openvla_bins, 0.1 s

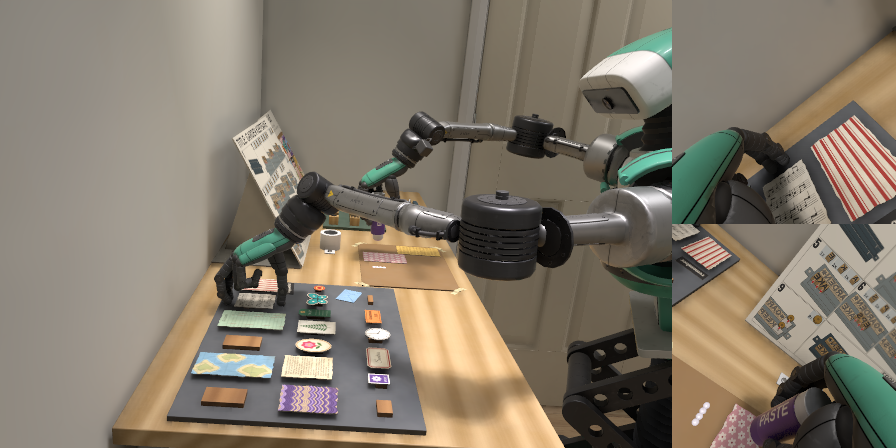R 92 -12 1278, 1 96 28, -100 1 0, 24, tips 15 26 124, 23 65 125, 6 64 124, -10 43 56, -22 42 51. L -142 127 1008, -7 96 26, 100 6 2, 76, tips 15 -1 124, 24 -92 125, 6 -92 125, -10 -40 66, -21 -39 59. Base. Camera 440, 6 -96 -28

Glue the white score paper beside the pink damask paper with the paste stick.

128 128 128 128 128 128 24 128 128 128 128 128 128 128 128 128 128 128 128 128 128 128 128 128 128 128 128 128 178 128 126 128 128 130 128 128 130 128 128 128 128 128 128 128 128 128 128
